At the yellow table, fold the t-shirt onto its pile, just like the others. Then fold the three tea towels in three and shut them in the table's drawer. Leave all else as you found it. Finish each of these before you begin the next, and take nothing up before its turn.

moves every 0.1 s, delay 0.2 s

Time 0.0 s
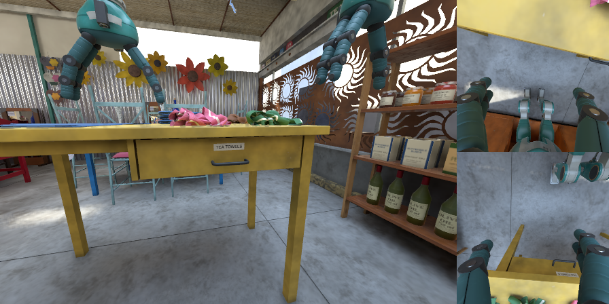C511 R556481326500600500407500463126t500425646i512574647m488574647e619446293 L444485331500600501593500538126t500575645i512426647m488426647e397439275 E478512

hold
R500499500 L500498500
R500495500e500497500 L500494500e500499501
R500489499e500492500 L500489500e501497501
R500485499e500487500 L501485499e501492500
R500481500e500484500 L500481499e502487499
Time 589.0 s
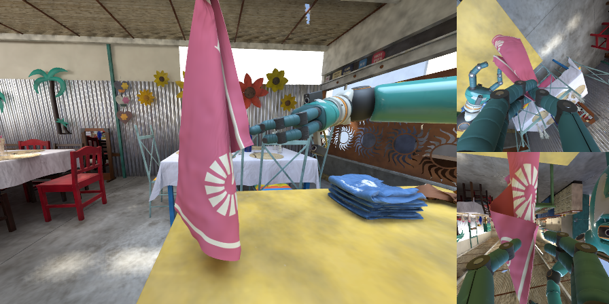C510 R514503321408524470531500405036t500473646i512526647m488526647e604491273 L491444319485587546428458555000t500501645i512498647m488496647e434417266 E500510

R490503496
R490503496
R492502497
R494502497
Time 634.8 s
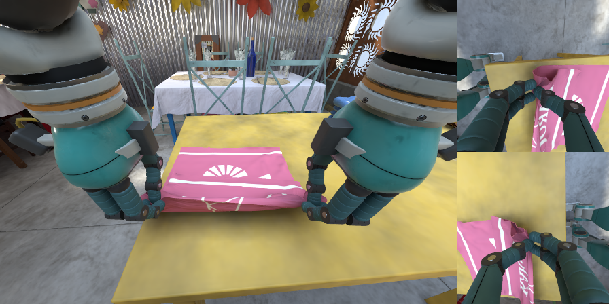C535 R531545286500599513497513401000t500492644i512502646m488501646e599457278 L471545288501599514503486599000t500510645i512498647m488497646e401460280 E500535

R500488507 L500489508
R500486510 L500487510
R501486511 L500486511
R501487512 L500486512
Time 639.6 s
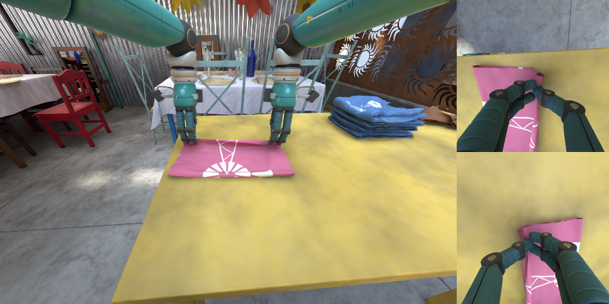C535 R533554344500599485498485401000t500492644i512502646m488501646e566475289 L472555348500599485503515599000t500509645i512498647m488497646e448480288 E500535

R499502504503500500500 L498502501503499500500
R498503504503500500500 L498502502503499500500
R498503504503500500500 L498503502503500500500
R498503503502500500500 L498503502
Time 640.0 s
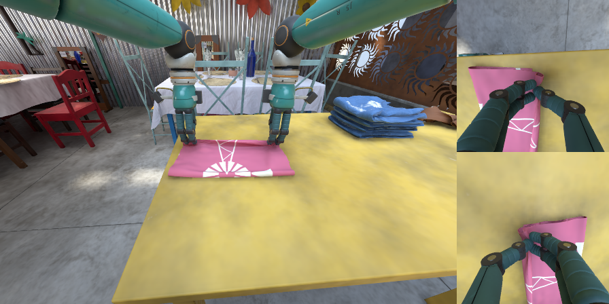C535 R532555346500599489497489401000t500492644i512502646m488501646e566475289 L471556349500599489503511599000t500509645i512498647m488497646e443479289 E500535

R499501503502500500500 L498502501502500500500
R500501502
R500500501
hold
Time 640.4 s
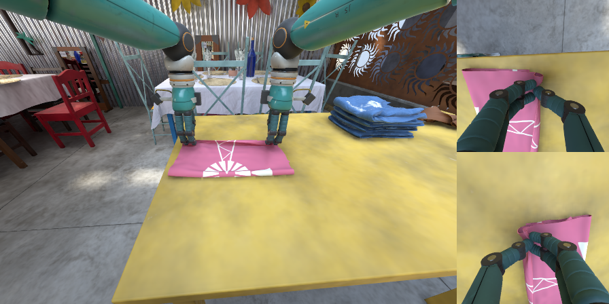C535 R532556347500600491497491400000t500492644i512502646m488501646e566476289 L470556350500600492503508600000t500509645i512498647m488497646e440479289 E500535

hold
Rt500518490i500485491m500485491 Lt500479489i500516491m500515492
Rt500507496i500497496m500497496 L500500501t500491495i500504496m500503497
R500500501t500494501i500511500m500512500 Lt500505500i500490499m500490500
Rt500488502i500515501m500516501 L500500501t500510501i500485500m500485501
R500500501501500500500t500486502i500515501m500516501 L499499501501500500500t500512502i500484501m500485501
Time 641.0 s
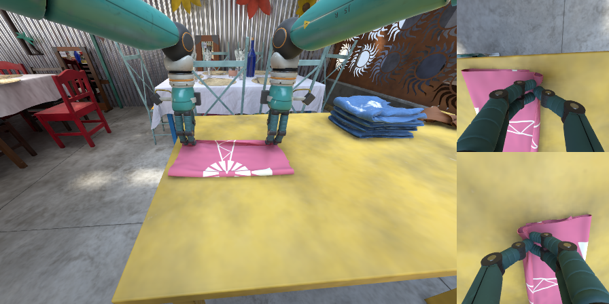C535 R532556347500600491497491400000t500492643i512505645m488504645e566476289 L470556350500600491503509600000t500509644i512495645m488495645e441479289 E500535

R499500501t500492501i500509501m500509501 L500499501t500507501i500491501m500491501
R500499502t500498500i500503500m500503500 Lt500502500m500497500
L501500501
R500500501501500500500t500501500
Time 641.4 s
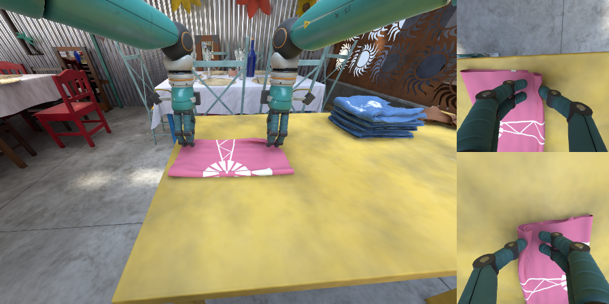C535 R532556347500600492497492400021t500480645i512519647m488518647e566476289 L470556350500600492503508600021t500520645i512482646m488482647e440479289 E500535

L500500501501500500500
hold
hold
hold
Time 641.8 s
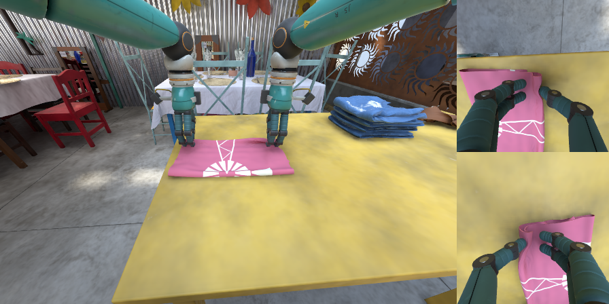C535 R532556348500600493497493400020t500481645i512518646m488518646e566476289 L470556351500600493503507600021t500519645i512482646m488482646e440479289 E500535

R500500502501500500500 L501501502501500500500
R500501504502500500500 L501501504502500500500
R500502506504500500500 L500502506504500500500
R500502507506500500500 L499502508506500500500
